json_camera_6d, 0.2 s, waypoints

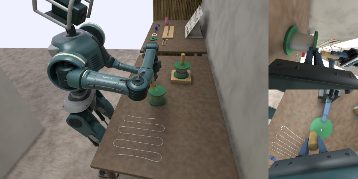R 110 -56 976, 8 79 61, 75 -46 48, 27. L 135 -20 1101, 33 56 -76, -9 -78 -61, 7. Base. Camera 765, -9 -78 -62
{"right": {"position": [0.110, -0.056, 0.976], "rotation": [-0.660, -0.417, 0.625, 0.747, -0.457, 0.483], "gripper": 0.027}, "left": {"position": [0.135, -0.020, 1.101], "rotation": [0.941, -0.267, 0.207, -0.088, -0.785, -0.613], "gripper": 0.007}, "base": [0.000, 0.000, 0.000]}

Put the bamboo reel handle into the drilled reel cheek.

{"right": {"position": [0.123, -0.065, 0.982], "rotation": [-0.768, -0.338, 0.544, 0.634, -0.523, 0.570], "gripper": 0.000}, "left": {"position": [0.135, -0.019, 1.102], "rotation": [0.941, -0.264, 0.209, -0.083, -0.783, -0.617], "gripper": 0.001}, "base": [0.000, 0.000, 0.000]}
